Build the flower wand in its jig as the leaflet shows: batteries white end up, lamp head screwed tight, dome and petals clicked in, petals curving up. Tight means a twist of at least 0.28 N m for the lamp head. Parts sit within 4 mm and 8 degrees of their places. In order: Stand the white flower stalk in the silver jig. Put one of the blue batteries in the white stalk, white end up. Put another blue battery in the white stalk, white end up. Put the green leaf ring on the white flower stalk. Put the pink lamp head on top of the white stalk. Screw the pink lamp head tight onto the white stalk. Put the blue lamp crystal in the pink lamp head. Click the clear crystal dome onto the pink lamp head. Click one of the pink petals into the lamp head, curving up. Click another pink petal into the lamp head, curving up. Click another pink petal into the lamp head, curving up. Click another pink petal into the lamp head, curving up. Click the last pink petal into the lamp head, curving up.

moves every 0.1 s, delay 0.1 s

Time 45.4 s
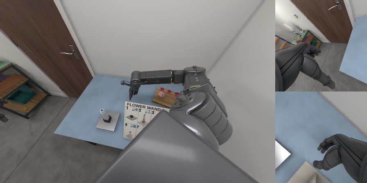C551 R491644349476585453515551585030t513518605i520561605m505561605r491534556l482532550e570577332 L371580290500600500569500428081t513510603i518411604m503410605r489410602l476412586e382531197 E456551

R567516513491536487500
R568515511492535486500
R568514510493534485500
R569513508494534485500
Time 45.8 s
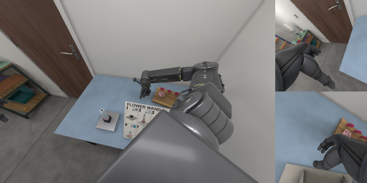C551 R510649353470584455551554567030t513518605i520561605m505561605r491534556l482532550e576571330 L371580290500600500569500428081t513510603i518411604m503410605r489410602l476412586e382531197 E456551

R569512507495533485500
R570511506496533484500
R571509505496533484500
R571508504497533483500
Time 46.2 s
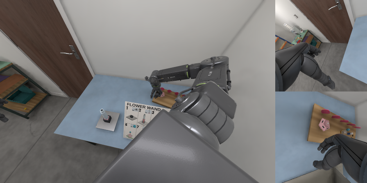C551 R534653356468587462581546537030t513518605i520561605m505561605r491534556l482532550e581563328 L371580290500600500569500428081t513510603i518411604m503410605r489410602l476412586e382531197 E456551

R571507502498532483500
R571506501499532483500
R571505501500532482500
R571504500501532482500
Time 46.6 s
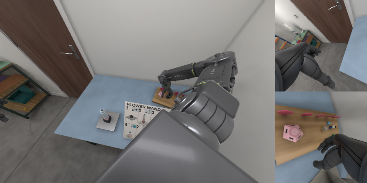C551 R561657357473592473596527497030t513518605i520561605m505561605r491534556l482532550e584558326 L371580290500600500569500428081t513510603i518411604m503410605r489410602l476412586e382531197 E456551

R570503499503532482500
R569502498504532482500
R568502497505533482500
R563502497506534483500
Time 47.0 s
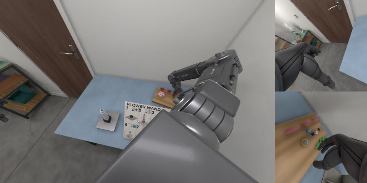C551 R585658357484597484592508461030t513518605i520561605m505561605r491534556l482532550e584557325 L371580290500600500569500428081t513510603i518411604m503410605r489410602l476412586e382532197 E456551

R557503496507534484500
R547505496507532486500
R536506496508529489500
R523510497507523493500
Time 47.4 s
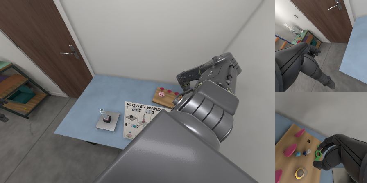C551 R602660357497600496570499429030t513518605i520561605m505561605r491534556l482532550e584561325 L371580290500600500569500428081t513510603i518411604m503410605r489410602l476412586e382532197 E456551

R512515497505515496500
R505515498
R501510499501503499500
hold
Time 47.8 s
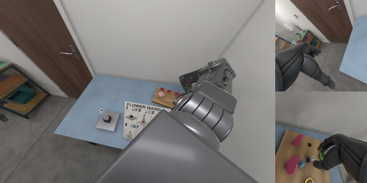C551 R606665356500600500560500420030t513518605i520561605m505561605r491534556l482532550e583566325 L371580290500600500569500428081t513510603i518411604m503410605r489410602l476412586e382532197 E456551

hold
hold
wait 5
R500506498
R500513497
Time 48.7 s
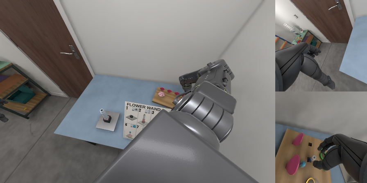C551 R606665357500600500560500420030t513518605i520561605m505561605r491534556l482532550e583567325 L371580290500600500569500428081t513510603i518411604m503410605r489410602l476412586e382532197 E456551

R500518497
R500517497t500503500i500498500m500497500
R500514498t500506500i500496500m500495500
R500510499m500495500
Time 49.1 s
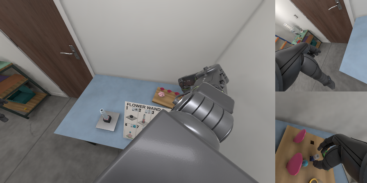C551 R606671356500600500560500420025t513521605i520559605m505558605r491534556l482532550e581573324 L371580290500600500569500428081t513510603i518411604m503410605r489410602l476412586e382532197 E456551

R500506499t500505500i500496500m500495500
R500503499t500504500i500496500m500495500
Rt500505500i500496500m500495500
Rt500505500i500496500m500495500
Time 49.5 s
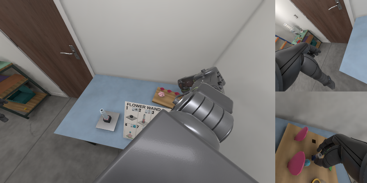C551 R606673356500600500560500420015t513526605i520555605m505553605r491534556l482532550e581575324 L371580290500600500569500428081t513510603i518411604m503410605r489410602l476412586e382532197 E456551

Rt500505500i500496500m500495500
Rt500505500i500496500m500495500
Rt500500499i500496500m500500499
Rm500501499
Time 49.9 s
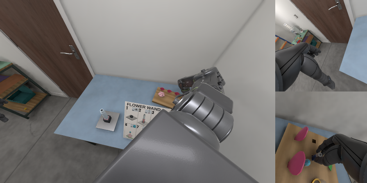C551 R606673356500600500560500420009t513528605i520550605m505549606r491534556l482532550e581575324 L371580290500600500569500428081t513510603i518411604m503410605r489410602l476412586e382532197 E456551

R500497499t500509497i499498499m500496498r500500499
R500492499t501515496i499497498m500493498r500500497l501500498
R500487498t501514497
R499484498t501511497i499496499l501500498
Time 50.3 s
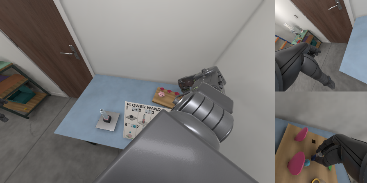C551 R606672356500600500560500420007t513530604i520550605m506549606r491534554l482532549e581575324 L371580290500600500569500428081t513510603i518411604m503410605r489410602l476412586e382532197 E456551

R500478498i499495499m499493497r500500498l501500498
R500470499r500500498
R494465499501506500500t501511496i499494498r500500498l500500498
R482464498504516499500t501513496i499493498m499492497r500500498l500500498
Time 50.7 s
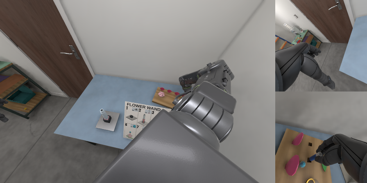C551 R605663356500600501559500419006t513531605i520551606m505549606r492534552l483533546e584564325 L371580290500600500569500428081t513510603i518411604m503410605r489410602l476412586e382532197 E456551

R466469497506526499500t501514495i498493497m500492496r500500498
R450474497507532501500r500500498l500501498
R438479497506533504500i498493497r500501498
R430482496504532507500t500514495
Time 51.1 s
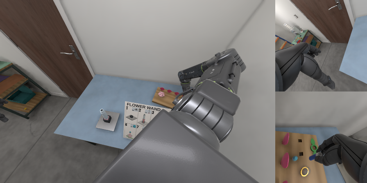C551 R594654356502600507535506406006t514531605i520551605m506548605r492534549l482533544e585556325 L371580290500600500569500428081t513510603i518411604m503410605r489410602l476412586e382532197 E456551

R426484496502530508500
R424485496500528509500
R423485495498526509500r500501499l500501499
R423485495496524509500
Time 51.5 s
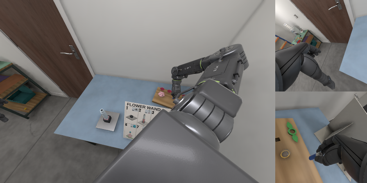C551 R566649355497599510497510401006t514531605i520551605m506548605r492535548l482534544e585552325 L371580290500600500569500428081t513510603i518411604m503410605r489410602l476412586e382531197 E456551

R422485494495523509500
R422485494494522509500
R422484494493521509500
R422483493493519509500
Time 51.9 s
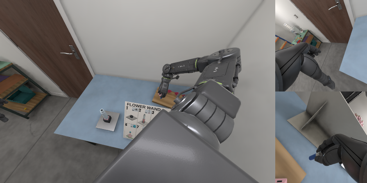C551 R540644354490599506471503404006t514531605i520551605m506548605r492535548l482535543e583556326 L371580290500600500569500428081t513510603i518411604m503410605r489410602l476412586e382531197 E456551

R422482492492518508500
R423481491492517508500
R423481489491517507500
R423480487491516506500
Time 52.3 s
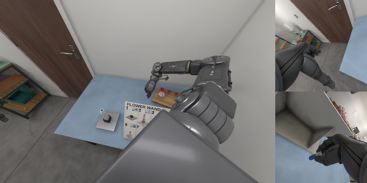C551 R514638351482598500453491412006t514531605i520551605m506548605r492535548l482535543e579565329 L371580290500600500569500428081t513510603i518411604m503410605r489410602l476412586e382531197 E456551

R424480486491515505500
R424479484491514504500t499513495i499493498m499492496r500501499l500501500e470529511
R425479481491512502500e466527512
R425479478491511501500
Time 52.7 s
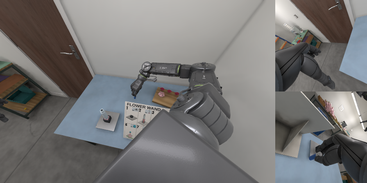C551 R492632347478597493441481422006t513531605i520551605m505548605r492536547l482535543e573573331 L371580290500600500569500428081t513510603i518411604m503410605r489410602l476412586e382531197 E456551

R427479473492510499500
R429479469493509497500
R431480464495508495500
R433481460497507494500
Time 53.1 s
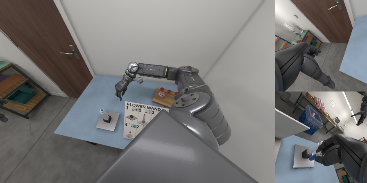C551 R465625337481597486431477432006t513531605i520550605m505548605r492536547l482535543e557582336 L371580290500600500569500428081t513510603i518411604m503410605r489410602l476412586e382531197 E456551

R438483459500506492500
R444485460502507491500
R454489464505508490500
R464493471507509490500
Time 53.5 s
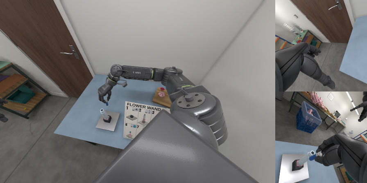C551 R446621325491599488424485437006t513531605i520550605m505548605r492536547l482535543e540584339 L372580290500600500569500428081t513510603i518411604m503410605r489410602l476412586e382531197 E456551

R476499479508508491500
R486506487507507493500
R493511492505505495500
R498513497
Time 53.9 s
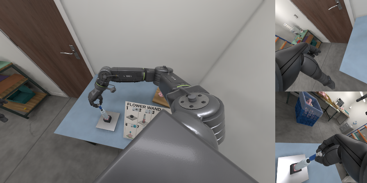C551 R440622320500600497418498443006t513531605i520550605m505548605r492536547l482535543e531583339 L372580290500600500569500428081t513510603i518411604m503410605r489410602l476412586e383531197 E456551

R500511498
R501506499500500500500
R501502499
hold
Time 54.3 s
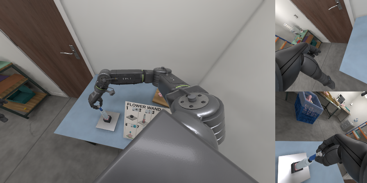C551 R439625319501600497417499444006t513531605i520550605m505548605r492536547l482535543e531585339 L372580290500600500569500428081t513510603i518411604m503410605r489410602l476412586e382531196 E456551

hold
hold
hold
R501500500
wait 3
R503502500501500503500t499513496
R504504500503500506500
R504504500
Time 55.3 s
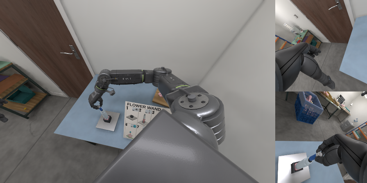C551 R439625320500600497417499444006t513531605i520550605m505548605r492536547l482535543e531585339 L372580290500600500569500428081t513510603i518411604m503410605r489410602l476412586e383531197 E456551

hold
hold
hold
R500500500
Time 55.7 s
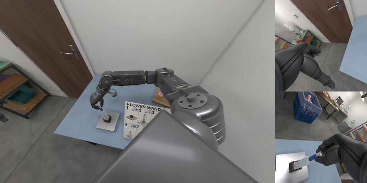C551 R440627320495600500418496444006t512530605i520550605m505548605r492536547l482535543e534585339 L371580290500600500569500428081t513510603i518411604m503410605r489410602l476412586e382531197 E456551

R500501500501500500500
R500503499
R500504499
R501505499m500491495
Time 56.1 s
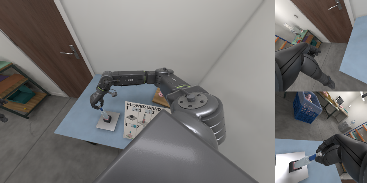C551 R440627320496600500418496444006t512530605i520550605m505548605r492536547l482535543e534586338 L372580290500600500569500428081t513510603i518411604m503410605r489410602l476412586e382531197 E456551

R501504499
hold
hold
hold
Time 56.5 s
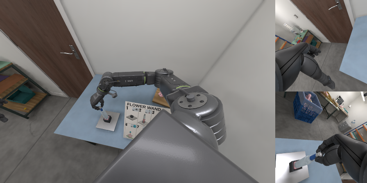C551 R440629320496600500418497444006t512530605i520550605m506548605r492536547l482535543e534586338 L372580290500600500569500428081t513510603i518411604m503410605r489410602l476412586e382531197 E456551

R500504499501500500500
R500509499502500499500
R501513499
R501514499502500500500
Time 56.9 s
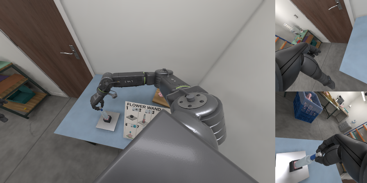C551 R440631320496600502418498444006t512530605i520550605m506548605r492536547l482535543e533587338 L372580290500600500569500428081t513510603i518411604m503410605r489410602l476412586e382531197 E456551

R501512499
R501510499t500510497i499496499m499493497
R501505499500500500500t500504499i500499500m499498499
Rt500499500i500501500m500501500
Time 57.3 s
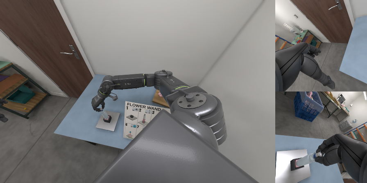C551 R440634320496600503418498443006t512530605i520550605m506548605r492536547l482535543e533588337 L372580290500600500569500428081t513510603i518411604m503410605r489410602l476412586e382531197 E456551

R501499499t500499500i500501500m500501500
R501496499t500501500i500499500m501500500
R501488499499500501500t500500499i500500499
R503480500496501502500t500497500i500504500m500504500
